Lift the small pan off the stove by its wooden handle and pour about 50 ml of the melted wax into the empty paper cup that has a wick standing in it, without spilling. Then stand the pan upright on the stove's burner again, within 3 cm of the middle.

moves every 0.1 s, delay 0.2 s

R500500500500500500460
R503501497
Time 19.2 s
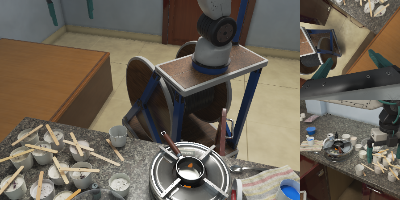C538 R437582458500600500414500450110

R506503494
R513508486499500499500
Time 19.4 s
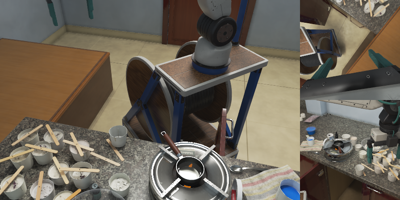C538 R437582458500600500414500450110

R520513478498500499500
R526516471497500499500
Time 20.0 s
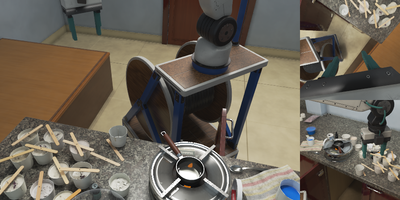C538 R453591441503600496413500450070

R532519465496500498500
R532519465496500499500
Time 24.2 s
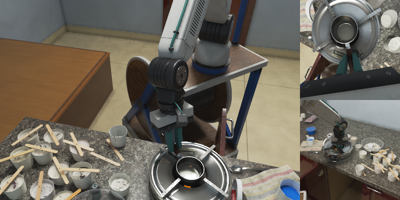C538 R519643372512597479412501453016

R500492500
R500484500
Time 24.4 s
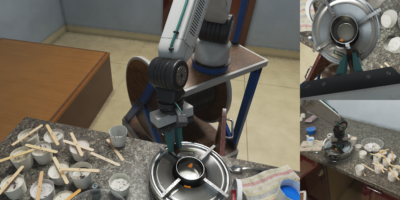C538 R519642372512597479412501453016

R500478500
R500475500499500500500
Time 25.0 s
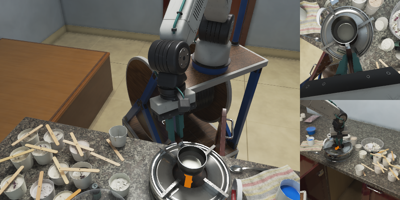C538 R519629372511597479412500453016

hold
R500500500
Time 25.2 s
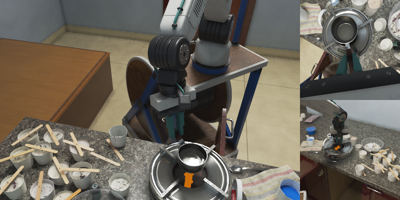C538 R519628372511597479412500453016

hold
R500499501
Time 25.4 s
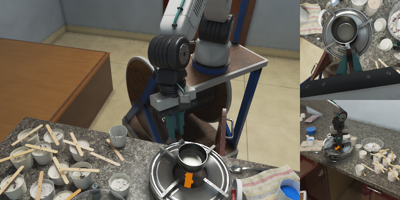C538 R519628372511597479412500453016

R498499503500502500500
R495500507500504500500
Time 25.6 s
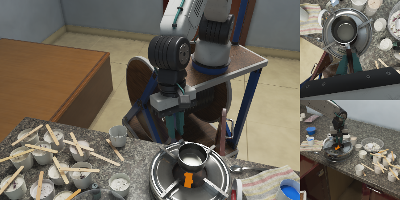C538 R519628373511597479412500453016

R492500514499506500500
R488500521499508500500
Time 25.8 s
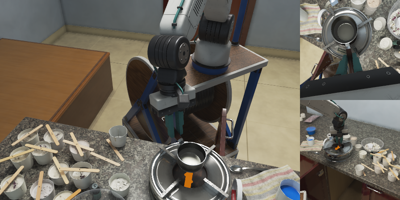C538 R518628374511597479410500455016

R483500529500511500500
R479501534500514500500
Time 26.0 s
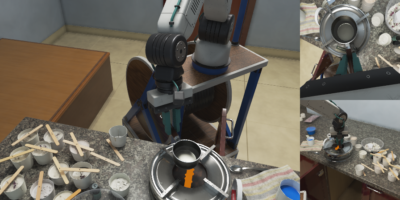C538 R515628378509597477408500461016

R478501537500515500500
R478502538500516500500
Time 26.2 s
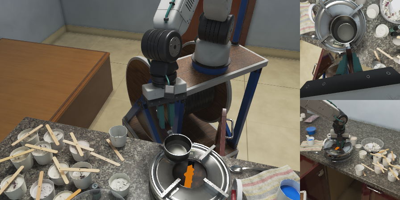C538 R510629386507597477404500471016

R477502538500516499500
R478503537500515497500
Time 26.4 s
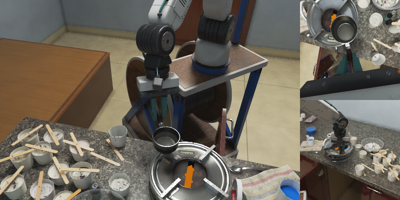C538 R505629394504597476401500483016

R480505533501514494500
R482505529501512491500
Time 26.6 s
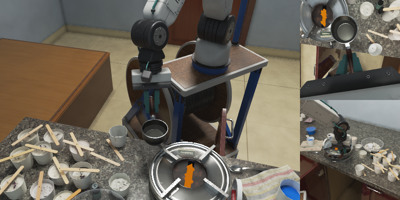C538 R500630403503597476400502495016

R485506524501510490500
R488506518500508490500
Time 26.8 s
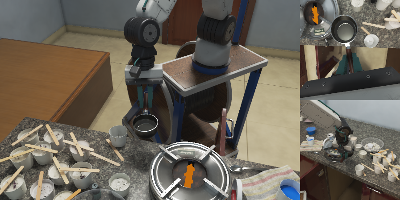C538 R496631409508597476401509505016

R490506514500507491500
R491505511501505492500
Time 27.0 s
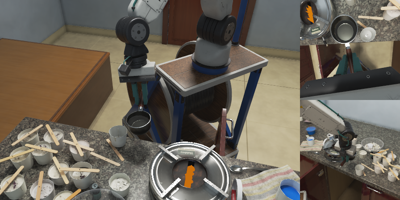C538 R493633413514596476402517512016

R494503508500504494500
R496503507500503495500
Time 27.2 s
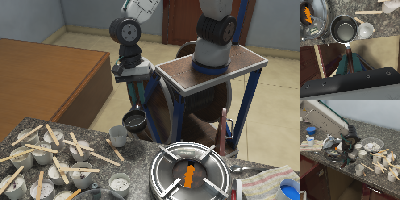C538 R491634416519595476404523516016

R497502505500502497500
R498501503500501498500
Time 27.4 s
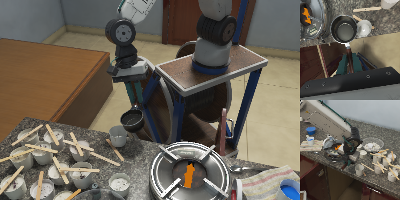C538 R490635417522594476405527518016

hold
hold
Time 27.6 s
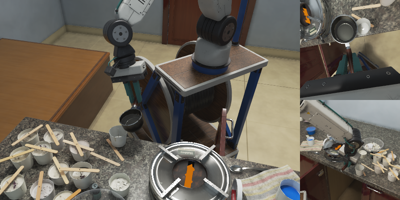C538 R489635418523594476406528519016

hold
hold
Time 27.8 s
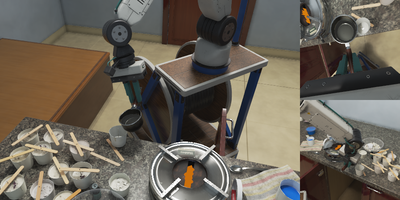C538 R489635418523594476406528519016

hold
hold
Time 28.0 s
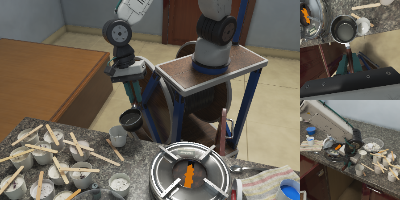C538 R489635418523594476406528519016

hold
hold
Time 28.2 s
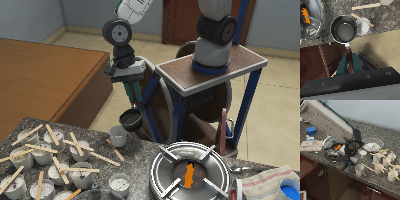C538 R489635418523594476406528519016

hold
hold
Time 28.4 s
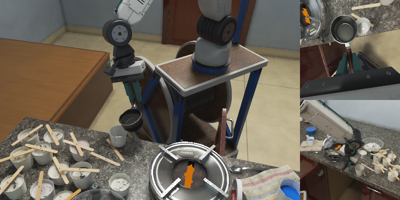C538 R489635418523594476406528519016

hold
hold
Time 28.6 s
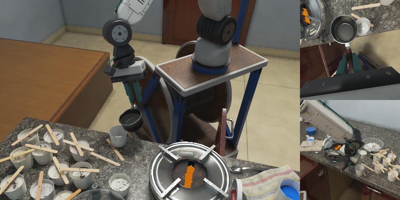C538 R489635418523594476406528519016

hold
hold
